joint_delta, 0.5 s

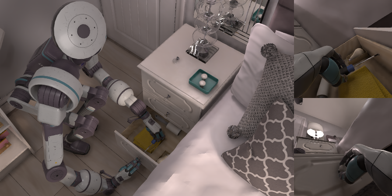R joints 37 27 -37 58 12 83 54, 493 -166 175, 46 89 0, 55 -29 79, 22, tips 21 37 153, 34 79 154, 8 79 154. L joints 31 17 -27 110 0 -36 9, 590 22 192, 23 -12 -97, -88 40 -26, 25, tips 21 -34 153, 33 -78 154, 9 -80 154. Torso joints 86. Base. Camera 793 -895 2018, -15 55 -82, 97 23 -3

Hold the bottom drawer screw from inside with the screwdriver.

R437540495627608306650507t501496500i500505500m501505500 L500501498500502499499485t503461485i498517494m499518492 B500500500
